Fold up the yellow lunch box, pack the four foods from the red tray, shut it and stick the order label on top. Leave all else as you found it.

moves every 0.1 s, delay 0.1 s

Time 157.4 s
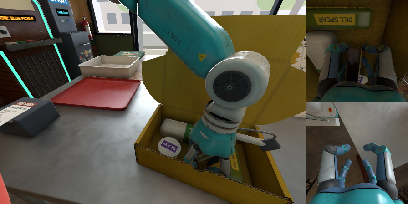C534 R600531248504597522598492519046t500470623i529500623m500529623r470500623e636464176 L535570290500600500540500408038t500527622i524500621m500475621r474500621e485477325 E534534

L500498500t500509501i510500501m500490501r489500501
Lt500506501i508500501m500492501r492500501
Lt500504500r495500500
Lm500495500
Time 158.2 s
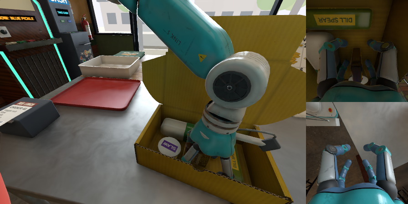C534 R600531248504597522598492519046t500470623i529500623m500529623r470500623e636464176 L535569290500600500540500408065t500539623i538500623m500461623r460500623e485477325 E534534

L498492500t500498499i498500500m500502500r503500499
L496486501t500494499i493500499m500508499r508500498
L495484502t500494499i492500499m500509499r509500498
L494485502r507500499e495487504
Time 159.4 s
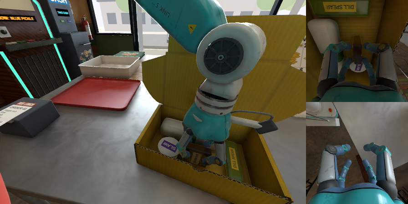C534 R600531248504597522598492519046t500470623i529500623m500529623r470500623e636464176 L531561292500600500540500408041t500528622i525500622m500473622r473500622e480469328 E534534

Lt500496501i496500501m500504501r503500501
Lt500494500i495500500m500505500r504500500
Lt500494500i495500500m500505500r505500500
Lt500494500i494500500m500506500r505500500
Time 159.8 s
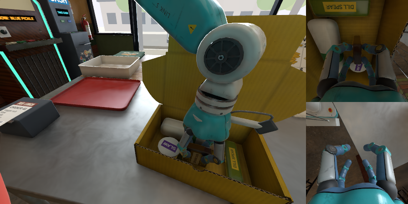C534 R600531248504597522598492519046t500470623i529500623m500529623r470500623e636464176 L531561292500600500540500408033t500523624i522500624m500477623r475500623e480469328 E534534

Lt500499500i499500500m500505500r505500500
Lt500497499i496500498m500503499r503500499
Lt500493497i491500496m500508496r508500497
Lt500492496i489500495m500509495r509500496
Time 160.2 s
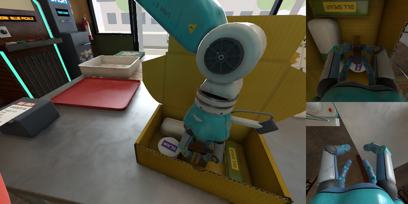C534 R600531248504597522598492519046t500470623i529500623m500529623r470500623e636464176 L531561292500600500540500408029t500522624i521500624m500479624r477500624e480469328 E534534

Lm500508496
hold
hold
L499496498493500503500t500494498i491500497
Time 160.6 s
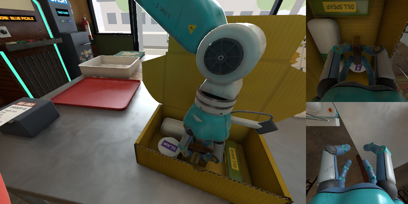C534 R600531248504597522598492519046t500470623i529500623m500529623r470500623e636464176 L531561292500600500540500408027t500521623i520500623m500480623r478500623e480469328 E534534

L498495495487500505500
L497496494484500506500
L496498493485500506500
L497500494487500505500
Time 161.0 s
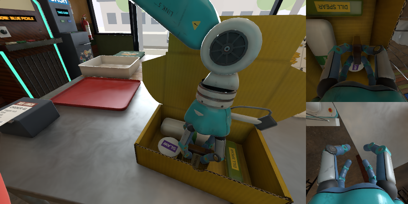C534 R600531248504597522598492519046t500470623i529500623m500529623r470500623e636464176 L530560290493598482540486410027t500521623i520500623m500480623r478500623e477474330 E534534

L498502495490500504500t500495498i493500497m500506498r506500498
L498502497494500502500t500498499i498500499m500502499r502500499
L499500498t500501500i501500500m500499500r499500500
Lt500502500i502500500m500498500r498500500
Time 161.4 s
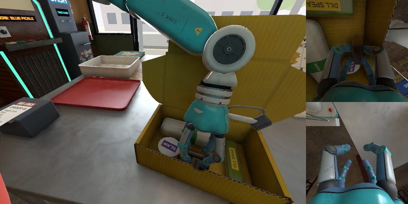C534 R600531248504597522598492519046t500470623i529500623m500529623r470500623e636464176 L529561288488594469541477412028t500521623i521500623m500480623r478500623e476478330 E534534

Lt500503500i503500500m500497500r497500500
Lt500504500i504500500m500496500r496500500
Lt500506500i507500500m500494500r494500500
Lt500504500i505500500r497500500
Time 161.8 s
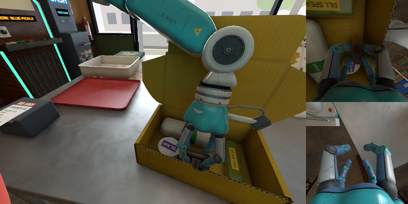C534 R600531248504597522598492519046t500470623i529500623m500529623r470500623e636464176 L529561288488594469541477412035t500525623i524500624m500476623r474500623e476477330 E534534

hold
hold
L500499500t500501500i501500500m500498500r499500500
L501500503503500499500
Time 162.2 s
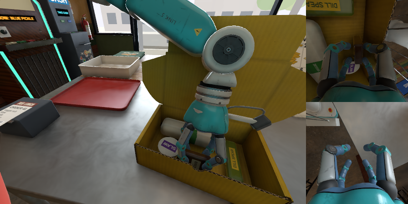C534 R600531248504597522598492519046t500470623i529500623m500529623r470500623e636464176 L529561288488595470541477412043t500528623i528500624m500472623r472500623e476477330 E534534

L503500507506500498500i501500500
L503500509508500497500r499500500
L503499509508500497500
L503494507509500496500
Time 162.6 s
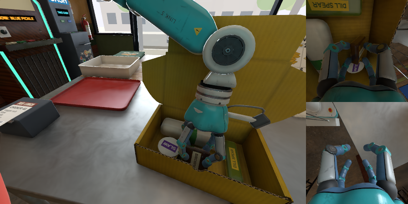C534 R600531248504597522598492519046t500470623i529500623m500529623r470500623e636464176 L531561293492598481540486410045t500529624i529500624m500471623r471500623e477475330 E534534

L502489505510500496500
L499480503509500496500
L496472502509500497500
L493465503508500497500e495468501
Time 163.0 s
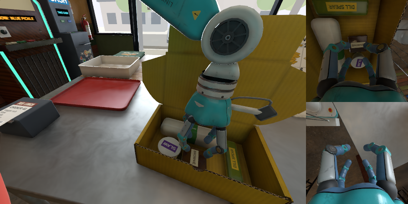C534 R600531248504597522598492519046t500470623i529500623m500529623r470500623e636464176 L531554294497600494540495408045t500529624i529500624m500471623r471500623e477466330 E534534

L492465503507500497500e492468501
L494477502
hold
hold
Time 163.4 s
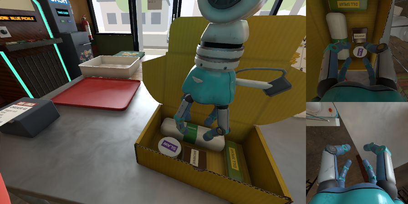C534 R600531248504597522598492519046t500470623i529500623m500529623r470500623e636464177 L529544296500600500540500408045t500529624i529500624m500471623r471500623e474457331 E534534

hold
B500500501
B497500510
L500499500 B492500526
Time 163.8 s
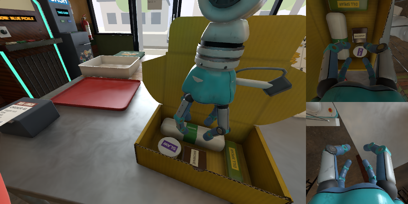C534 R600531248504598522598492519046t500470623i529500623m500529623r470500623e636464176 L529544295500600500540500408045t500529624i529500624m500471623r471500623e474457330 E534534

R498498499 L498498499 B487500544
B484501557
R499499500 B483503563
L500500501500499500500 B484504565
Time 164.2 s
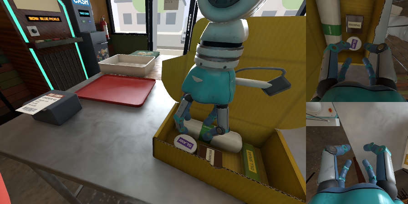C534 R600531248504597522598492519046t500470623i529500623m500529623r470500623e636464177 L528544296500600500540500408045t500529624i529500624m500471623r471500623e474457331 E534534

B486505560
B489507548
B494508530
L501499500
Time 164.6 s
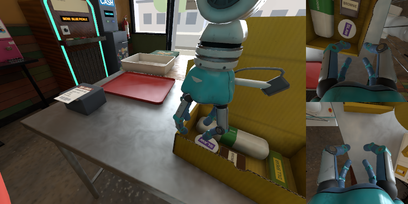C534 R600531248504597522598492519046t500470623i529500623m500529623r470500623e636464177 L528544296500600500540500409045t500529624i529500624m500471623r471500623e474457331 E534534

R501499500 L502499501500501500500
hold
hold
hold
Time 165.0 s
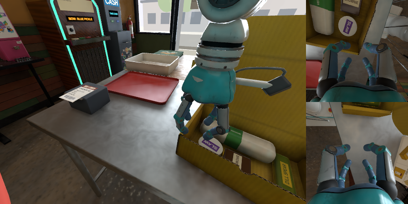C534 R600531248504597522598492519046t500470623i529500623m500529623r470500623e636464177 L529544296500600500540500408045t500529624i529500624m500471623r471500623e474457331 E534534

hold
hold
hold
B500500500 E498501
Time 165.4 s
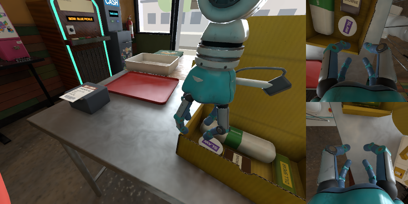C534 R600531248504597522598492519046t500470623i529500623m500529623r470500623e636464177 L529544296500600500540500408045t500529624i529500624m500471623r471500623e474457331 E534534

E483504
E455511
E423518
E400524
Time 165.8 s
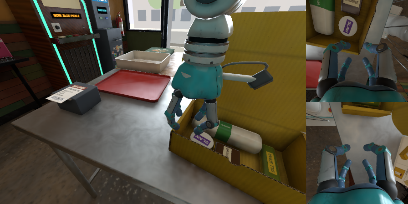C536 R596530263501597522594492534046t500470623i529500623m500529623r470500623e642463198 L518543299500600500553500415045t500529624i529500624m500471623r471500623e459456325 E525536

E395525
E409521
E441514
hold
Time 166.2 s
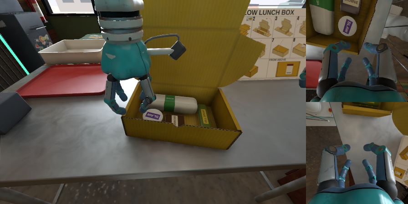C541 R576528296492597521573492568046t500470623i529500623m500529623r470500623e644461254 L490542299500600500582500443045t500529624i529500624m500471623r471500623e425454300 E502541

hold
hold
hold
hold
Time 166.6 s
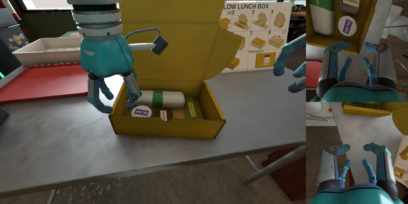C542 R573528299491597520570492571046t500470623i529500623m500529623r470500623e643461260 L487541299500600500584500446045t500529624i529500624m500471623r471500623e422454297 E500542

hold
R501489506496517507500t500501500 L481482509501485495500
R502480512492534513500i499500500m500499500r501500500 L462465518501471490500r501500500
R502475514490540515500 L453457521500465487500t500499500
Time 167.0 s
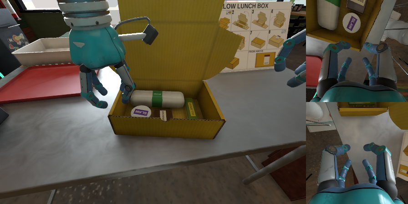C542 R573524302486597517586503551046t500471623i529500623m500529623r470500623e643459258 L479534303507600502594494465045t500529624i529500624m500471623r471500623e409450293 E500542

R502476514490540515500 L455459521498465487500i499500500m500501500
R503477515488540514500t500504499i494500498m500494498r506500498 L459460522496466488500
R501479517487538513500t500501500i499500500m500499500r501500500 L464463523494468488500t500498500i498500500r501500500e461488467
R495482523486535512500t500504499i495500499m500495499r505500499 L474470528493470489500t500499500m500501500
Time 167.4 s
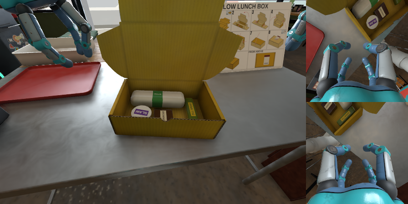C542 R574514309474596512596527492040t500473623i526500622m500526622r474500622e644457257 L462517313525597505595474516043t500528623i528500624m500472623r471500623e387444278 E500542

R491486528485532511500t500499500i501500500m500501500r499500500e489502520 L487477531491473490500t500498500i498500500r501500500
R487491536485530510500t500500501i501500501m500501501r499500501e484503527 L503485536489477491500t500500499i499500500m500501500r501500500
R483495541485527508500t500499500i501500500m500501500r499500500 L514492540488480493500t500499500m500502500r501500500
R479497543485525508500t500503499i495500499m500495499r505500499 L523496541487482494500r501500500
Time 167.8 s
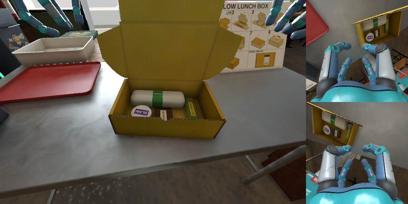C542 R568510324463593505577533445041t500473623i527500623m500527623r473500623e637458268 L462510328537593501579468553041t500527623i527500624m500472623r473500623e389445280 E500542

R479498541486523507500t500501500i500500501m500500501r501500500 L525497539488484494500m500501500
R487498526492514504500i501500501m500501501r500500501 L517499524493490496500
R495498508r498500501
Ri501500500m500501500
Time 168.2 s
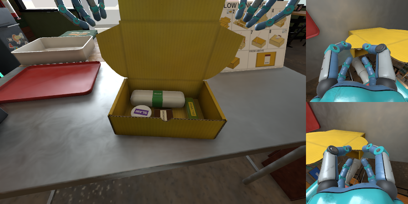C542 R562509335458591500560528425039t500474623i526500623m500526623r474500623e629461277 L469509339543590496568471568039t500526623i527500624m500473623r473500623e398449287 E500542

Rr499500500
R501499500500500500500
hold
hold
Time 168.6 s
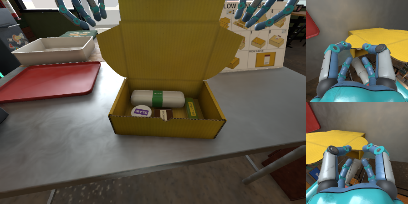C542 R562509335458591500560528425039t500474623i526500623m500526623r474500623e629461277 L469509339543590496568471568039t500526623i527500624m500473623r473500623e398449287 E500542

L499498499
hold
R500499499
hold
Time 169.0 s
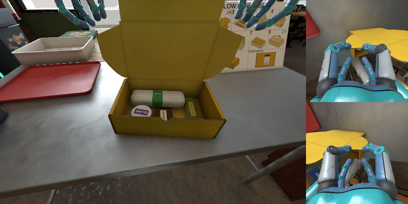C542 R562509335458591500560529426039t500474623i526500623m500526623r474500623e629461277 L469509339543590496568471568039t500526623i527500624m500473623r473500623e398449287 E500542

hold
R496506499t500503499i496500499m500496499r504500499 L504507498t500497499i496500499m500503499r503500499
R493514499t500506498i491500497m500491497r509500497 L508515498t500493498i490500497m500508497r509500497
R491518499t500502499i497500499m500497499r503500499 L509518498t500498499i497500499m500502499r502500499
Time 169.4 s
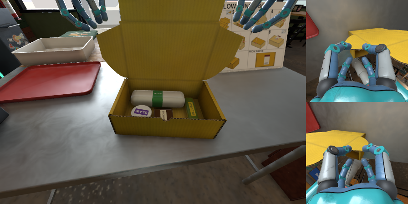C542 R560513335458591501560529426034t500476622i523500623m500523623r476500622e628463278 L470513339542590496568471568034t500524623i524500623m500476622r476500622e399451288 E500542

R491518499501500500500t500505498i492500497m500492497r507500497 L509517498t500495498i493500497m500506498r507500498
R491518498t500498501i502500501m500502501r498500501 L509518497t500500501i500500501m500499502r500500502
R491516498t500503500i495500499m500495499r505500499 L508516498t500499500i498500500m500501500r502500500
R495509499t500507498i490500496m500490496r510500496 L505509499t500495498i492500497m500508497r508500497
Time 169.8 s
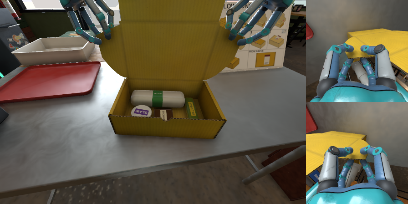C542 R556521335458591501560529426027t500479622i519500621m500519621r481500621e626467280 L474521339542590496568471568029t500521622i520500622m500478622r479500622e401455290 E500542

Rt500499501i501500501m500501501r499500501 Lt500499500i499500500m500501500r501500500
R500499499t500503499i495500499m500495499r504500499 Lt500496499i494500498m500507498r507500498
Rt500498503i504500504m500504504r496500504 Lt500500502i501500503m500499503r499500503
Rt500502501i500500502m500500502r500500502 Lt500499502i500500502m500500502r501500502
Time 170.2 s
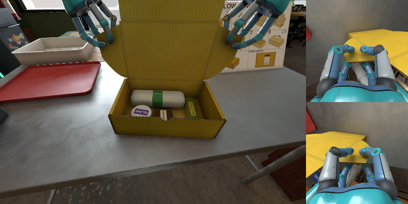C542 R556522335458591501560529426021t500481622i515500621m500515621r484500621e626467280 L475522338542590496568471568021t500518622i515500621m500483621r484500621e401455291 E500542

Rt500502501i500500502m500500502r500500502 Lt500499501i500500502m500500502r501500502
Rt500505500i497500501m500497501r503500501 Lt500496501i497500501m500503501r504500501
Ri496500500m500496500r504500500 Lt500495500i496500500m500504500r505500500
Rt500504500i495500500m500495500r505500500 Li495500500m500505500r505500500
Rt500504500i495500500m500495500r505500500 Lt500495500i495500500m500505500r506500500
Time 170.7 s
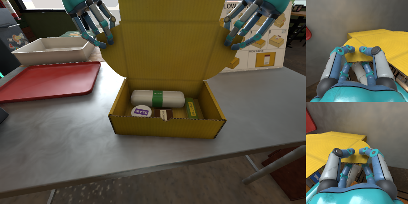C542 R556522335458591501560529426016t500485623i514500623m500514623r485500623e626467280 L474522338542590496568471568016t500514623i514500623m500485623r487500623e401455291 E500542

Rt500504500i495500500m500495500r505500500 Lt500495500i495500500m500505500r505500500
Rt500504500i495500500m500495500r505500500 Lt500495500i495500500m500505500r506500500
Rt500504501i494500500m500494500r505500500 Lt500495500i495500500m500505500r502500499
Rt500505500i499500499m500499499r501500499 Lt500500499i499500500
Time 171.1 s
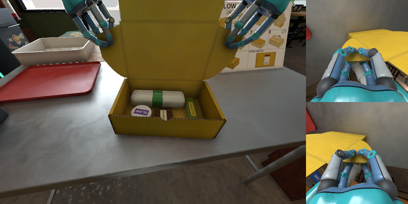C542 R556522335458591501560529426007t500490623i510500624m500510624r490500624e626467280 L474522339543590496568471568007t500510624i510500624m500489624r490500625e401455291 E500542

Rt500502499i495500498m500495498r505500498 Lt500494496i492500495m500508495r510500494
Rt500506495i487500492m500487492r512500493 Lt500489493i485500490m500515490r518500490
Rt500511492i481500488m500480487r519500488 L500499499t500485491i480500486m500519486r522500486
Rt500513492i479500486m500478486r521500487 Lm500518488r520500487
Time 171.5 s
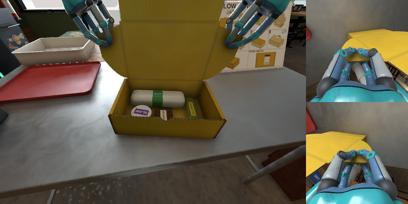C542 R556522335458591501560529426004t500491623i508500623m500509624r491500623e626467280 L474522338542590496568471568003t500508623i508500623m500492623r492500623e401455291 E500542

Rt500512493i480500487m500480487r519500488 Li482500488
Rt500511493 Lm500517489
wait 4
R501497498 L499497499
hold
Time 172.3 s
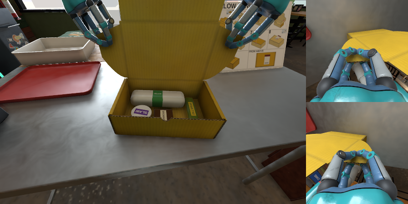C542 R556522335458591501560529426002t500492622i508500623m500508623r492500623e626467280 L474522338543590496568471568002t500508622i508500622m500492622r492500623e401455291 E500542

R501497499
hold
hold
R499497494500513499500 L500497493501487501500e496485496
R498497488500525499500 L501497488501475502500e493475492
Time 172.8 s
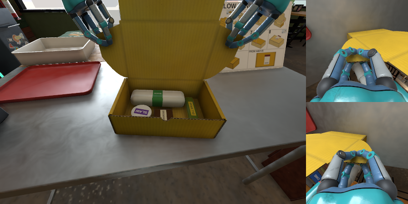C542 R556522333459591506551528419002t500492622i508500623m500508623r492500623e627467279 L474522337542591502559471576002t500508622i508500622m500492622r492500623e401453289 E500542

R497497485500530500500 L503496485501470501500
R496498486500530500500 L504498486500470500500
R494498488500530500500 L505498488500470499500
R492499489501530500500 L506498488501470500500
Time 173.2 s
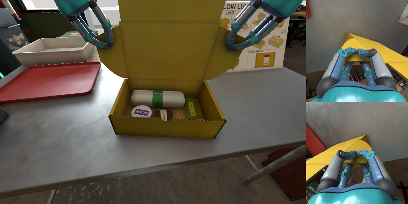C542 R555522329465591522516529406002t500492622i508500623m500507623r492500623e631462275 L475522333537591518526471592002t500508622i508500623m500492622r492500623e400442287 E500542

R492498489501530500500 L508498488501470500500
R492499489501529501500 L509498489501470499500
R490500490502530501500 L510499490502470499500
R489500492502530500500 L510499491502470500500
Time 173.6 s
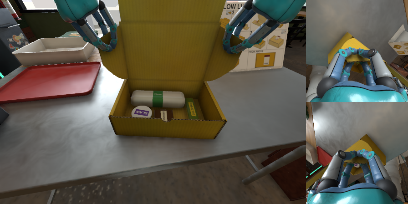C542 R551522326478590537474531409002t500492622i508500623m500507623r492500623e629463278 L478522329526590534484469594002t500508622i508500622m500492622r492500623e409433287 E500542

R489499493502530501500 L510498492502470498500t500488493i481501488r519501488
R489499493502530503500 L511498493502470496500e520501507
R489500494501530506500e482510514 L512499494501469493500
R489500496501530510500e486510511 L512499495501470490500i481501488m500516490r519501488
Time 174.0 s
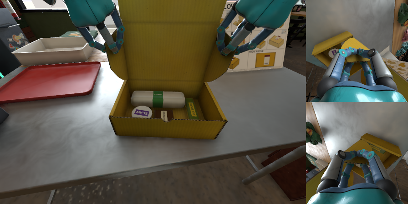C542 R547523323492588546436531430002t500492622i508500623m500508623r492500623e622467284 L482523326513589545443470576002t500508622i508500623m500492622r492500623e417434290 E500542

R490503493504525511500e490513507 L509501492503475489500i481501488r519501488e504517507
R492507488507519509500 L506505487506481491500i481501488r519501488e498528509
R495512481512511505500 L503511480511489494500i481501487m500517489r520501487e493544511
R498518475515504501500 L500517475515496497500i481501487r520501487e485566511
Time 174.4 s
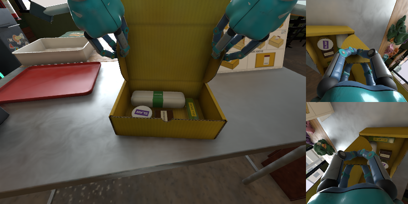C542 R543525319495582557416528454002t500493621i508500623m500508623r491500623e618473286 L485525321510582556421472555002t500507622i508500623m500492622r492500623e417445294 E500542

R500523474515501500500 L498522474516499498500i481501487r520501487
R500524477513501500500 L498523477513499498500i481501487r520501487e492573501
R501518485508500500500t500509495i480501487r519501488 L499517486508499499500i481501488r520501488e494552498
R501508495502500500500 Li481501488r519501488e496522498
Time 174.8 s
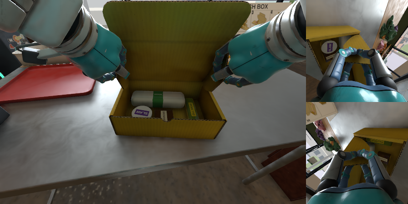C542 R543532310496569572415536461001t500493621i508500623m500508623r492500623e615484286 L485532312511570571420464548001t500507622i508500623m500492622r492500623e413472296 E500542

R501503500 L499502500i481501487r519501488
Li480501487r519501488
Li480501487r519501488
L498502501i480501487r519501488
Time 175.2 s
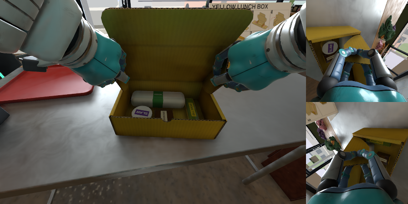C542 R543533310496569572415536461001t500493621i508500623m500508623r492500623e615485286 L485533312511569572420464547001t500507622i508500623m500492622r492500623e413473296 E500542

R500503502 L497502501i480501487r519501488 B499500497
R498503504499499500500i479501486m501480487r519501488 L495502503499499500500i480501487r519501488 B497500492
R497502506i479501486m501480487r518501488 L494502504i480501487r519501488 B496500486
R498502507i479501486m501480487r518501488 L495501504499498500500i480501487r519501488 B495500483
